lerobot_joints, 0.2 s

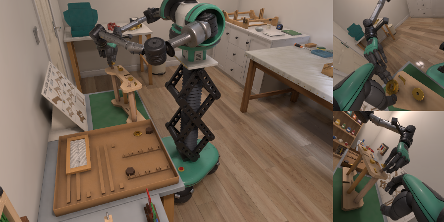R joints 41 74 -56 111 126 -32 -61, 447 -166 229, 19 40 -90, 43 79 45, 34, tips 15 22 124, 24 71 125, 7 71 126, -10 41 66, -22 39 60. L joints 75 19 -70 75 101 -79 -48, 468 -41 268, -7 3 -100, 19 98 2, 35, tips 15 -20 124, 24 -71 126, 6 -68 125, -10 -43 56, -22 -42 51. Torso joints 366. Base. Camera 565 1252 750, -27 -80 -54, -95 32 0
{"right_j1.pos": 41.0, "right_j2.pos": 73.5, "right_j3.pos": -56.0, "right_j4.pos": 110.9, "right_j5.pos": 126.0, "right_j6.pos": -31.7, "right_j7.pos": -60.7, "right_grip.pos": 35, "right_thumb_x.pos": 15.2, "right_thumb_y.pos": 22.0, "right_thumb_z.pos": 124.4, "right_index_x.pos": 23.7, "right_index_y.pos": 71.2, "right_index_z.pos": 125.1, "right_middle_x.pos": 6.6, "right_middle_y.pos": 70.9, "right_middle_z.pos": 125.5, "right_ring_x.pos": -9.9, "right_ring_y.pos": 40.5, "right_ring_z.pos": 65.6, "right_little_x.pos": -21.7, "right_little_y.pos": 38.7, "right_little_z.pos": 59.7, "left_j1.pos": 75.0, "left_j2.pos": 19.2, "left_j3.pos": -70.0, "left_j4.pos": 75.3, "left_j5.pos": 100.8, "left_j6.pos": -78.5, "left_j7.pos": -48.4, "left_grip.pos": 36, "left_thumb_x.pos": 15.1, "left_thumb_y.pos": -20.0, "left_thumb_z.pos": 124.4, "left_index_x.pos": 24.4, "left_index_y.pos": -70.7, "left_index_z.pos": 125.7, "left_middle_x.pos": 6.3, "left_middle_y.pos": -68.4, "left_middle_z.pos": 125.2, "left_ring_x.pos": -10.4, "left_ring_y.pos": -43.2, "left_ring_z.pos": 55.7, "left_little_x.pos": -21.8, "left_little_y.pos": -41.6, "left_little_z.pos": 50.8, "t1.pos": 365.8, "forward.pos": 0.0, "left.pos": 0.0, "turn_left.pos": 0.0}

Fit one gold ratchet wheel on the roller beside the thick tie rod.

{"right_j1.pos": 41.0, "right_j2.pos": 73.6, "right_j3.pos": -56.0, "right_j4.pos": 110.9, "right_j5.pos": 126.0, "right_j6.pos": -31.7, "right_j7.pos": -60.7, "right_grip.pos": 36, "right_thumb_x.pos": 15.2, "right_thumb_y.pos": 22.3, "right_thumb_z.pos": 124.4, "right_index_x.pos": 23.7, "right_index_y.pos": 71.5, "right_index_z.pos": 125.1, "right_middle_x.pos": 6.4, "right_middle_y.pos": 71.0, "right_middle_z.pos": 125.0, "right_ring_x.pos": -9.9, "right_ring_y.pos": 40.6, "right_ring_z.pos": 65.6, "right_little_x.pos": -21.5, "right_little_y.pos": 38.8, "right_little_z.pos": 59.7, "left_j1.pos": 75.1, "left_j2.pos": 19.0, "left_j3.pos": -70.0, "left_j4.pos": 75.1, "left_j5.pos": 100.9, "left_j6.pos": -78.7, "left_j7.pos": -48.7, "left_grip.pos": 21, "left_thumb_x.pos": 17.1, "left_thumb_y.pos": -35.1, "left_thumb_z.pos": 121.3, "left_index_x.pos": 22.9, "left_index_y.pos": -60.8, "left_index_z.pos": 123.6, "left_middle_x.pos": 6.1, "left_middle_y.pos": -63.2, "left_middle_z.pos": 123.0, "left_ring_x.pos": -10.7, "left_ring_y.pos": -43.5, "left_ring_z.pos": 55.4, "left_little_x.pos": -21.0, "left_little_y.pos": -40.7, "left_little_z.pos": 51.5, "t1.pos": 365.8, "forward.pos": 0.0, "left.pos": 0.0, "turn_left.pos": 0.0}
